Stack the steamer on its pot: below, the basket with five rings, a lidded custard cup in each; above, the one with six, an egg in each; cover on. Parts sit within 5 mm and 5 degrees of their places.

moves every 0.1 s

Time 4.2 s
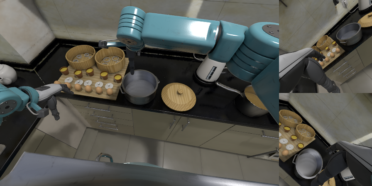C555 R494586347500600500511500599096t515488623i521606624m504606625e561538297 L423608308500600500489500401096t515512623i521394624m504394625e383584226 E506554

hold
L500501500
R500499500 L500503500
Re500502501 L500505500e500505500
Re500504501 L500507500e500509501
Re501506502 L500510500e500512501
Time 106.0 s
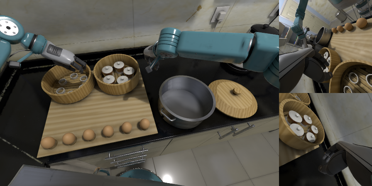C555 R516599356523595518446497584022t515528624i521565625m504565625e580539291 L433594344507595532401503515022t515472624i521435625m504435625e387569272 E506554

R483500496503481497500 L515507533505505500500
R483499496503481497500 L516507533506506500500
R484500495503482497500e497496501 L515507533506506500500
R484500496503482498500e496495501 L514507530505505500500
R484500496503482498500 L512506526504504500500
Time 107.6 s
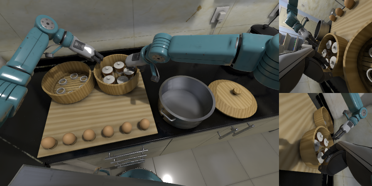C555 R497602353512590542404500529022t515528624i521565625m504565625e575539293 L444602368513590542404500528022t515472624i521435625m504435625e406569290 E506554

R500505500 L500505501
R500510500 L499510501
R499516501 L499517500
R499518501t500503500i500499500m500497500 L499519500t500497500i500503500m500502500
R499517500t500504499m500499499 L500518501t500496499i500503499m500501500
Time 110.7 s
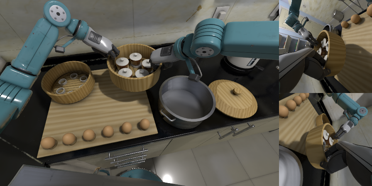C555 R523586338513590542404500529001t517540622i522555623m505557624e603527280 L470585354512590542404500528001t516460622i519444624m504444623e408571290 E506554

R538484479e532492472 L539485479
R538486479e532495469 L539488478
R538488479e530496467 L539490478500500500500
R539491478e531499463 L540493478
R539494478e528502462 L540495478t502476488m501507496
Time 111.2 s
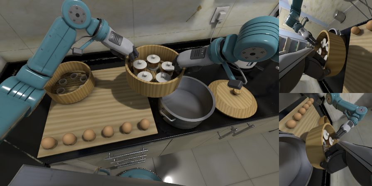C555 R541581329513590542404500529002t517540622i522555623m505557624e620525263 L488581345512590542404500528001t516460622i519444624m504444623e417572293 E506554

R539496478e525505461 L540498477
R539496478e523504458 L540497478
R540497477 L540498477
R539497477 L540499477
R538498478 L539500478
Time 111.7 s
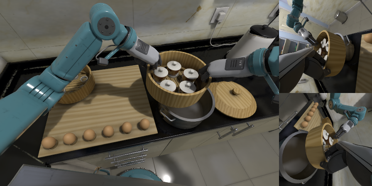C555 R564581317512590542404500529001t517540622i522555623m505557624e632529242 L510581333512590542404500528001t515460622i519444624m504444623e429574296 E506554

R534498481 L535499481
R528499485 L529499484e518499506
R518501489 L519502489e509496506
R509504495 L510505495e500497503
R503503498 L503504498e497497501
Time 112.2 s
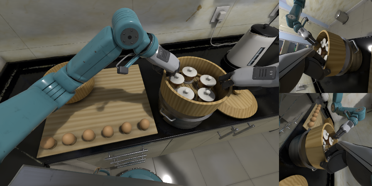C555 R577582310512590542404500529001t517540622i522555623m505557624e635533227 L523582326512590542404500528001t515460622i519444624m504444623e436572297 E506554

hold
L500500499
hold
hold
R498501500501499499500 L499502499
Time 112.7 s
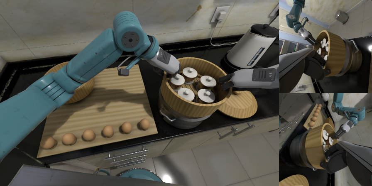C555 R577583310512590542404500529001t517540622i522555623m505557624e635533227 L523583325512590542404500528001t515460622i519444624m504444623e436572297 E506554

R498504500 L498506499502500499500
R498509500501499499500 L499510499
R498511500 L499512499501499499500
R499511500501500500500 L500512500
R499510499 L500510499
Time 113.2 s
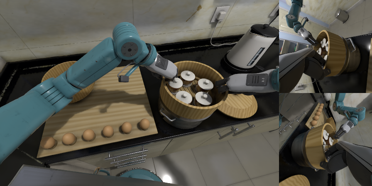C555 R577588310513589543404501527001t517540622i522555623m505557624e635534228 L523588325513589543404501527001t515460622i519444624m504444623e434576295 E506554

R499508499 L500508499
R499506499 L500506499
L500503499
hold
hold
R499500500t501513495i499493497m500495498 L500501500t501487495i501509497m500503498
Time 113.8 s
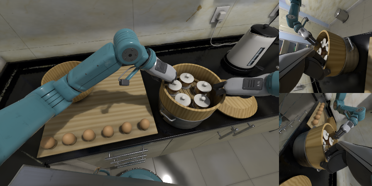C555 R577591310513589543404501527002t517540622i522555623m505557624e635535228 L523591325513589544404501527001t515460622i519444624m504444623e433577294 E506554

Rt500499500i500499500m500499500 Lt501500500i500501500m500501500
Ri500501500m500501500 Lt500501500i500499500m500499500
Rt500499500i500502500m500502500 Lt500501500i499498500m500498500
Rt500499500i500503500m500503500 Lt500501500i499498500m500497500
Rt500499499i500503500m500503500 Lt500502500i500497500m500497500
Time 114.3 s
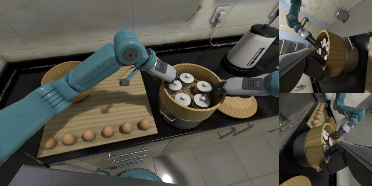C555 R576591310513589544404501527008t517536623i522558624m505559624e635535228 L523591326513589543404501527007t515463623i519442624m504442623e433577294 E506554

Rt500499499i500502500 Lt500502500i500498500
Rt500499499i500499500 Li500499500
Rt500499500i500499500 Lt500504500i501498500m500498501
Rt500498501i500500501m500501500 Lt500504501i501497501m500497502
Rt499497502i500503501m499502501 Lt500504501i502497501
Rt499496502i499504501m499502501 Lt500503501m500498501
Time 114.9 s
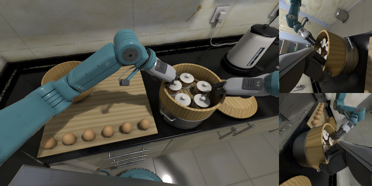C555 R576591310513589543404501527013t516533623i522560624m505562625e635535228 L523592326513589543404501527016t515469624i521437625m504438625e433578294 E506554

Rt499497501i499504501m499502501 Li501499500
Lm500499500
Rt499499500
Ri500501500 L500499500
R500497500 L500494500
R500494500 L500488500
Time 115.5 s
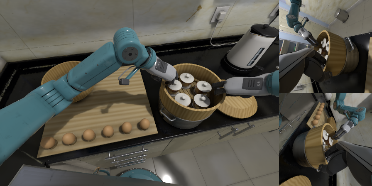C555 R576590310513589543404501527018t515530624i521563625m504563625e635535228 L523590326513589543404501527018t515470624i521437625m504437625e433577294 E506554

R500489500 L499478498
R500484500 L499472497t500503500i500497500m500497500
R499481500 L498475494500499500500t500509500i500491500m500491500
R498480500 L497482493499496500500t500514500i500486500m500486500
R497482500496502502500 L496489493497490500500t500512500i500488500m500488500
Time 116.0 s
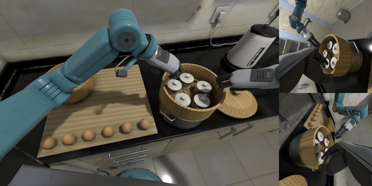C555 R576582310513589543404501528018t515530624i521564625m504563625e635534228 L522579323512589543403501523039t515480624i521426625m504426625e435572297 E506554

R497485500492504503500 L496493492495485499500
R497486501490505504500e498490512 L496496491494482499500
R496487501489505505500e498489513 L496498491494482499500
R496487501489505505500 L495499490494482499500
R495488501489505504500 L495501489494482499500
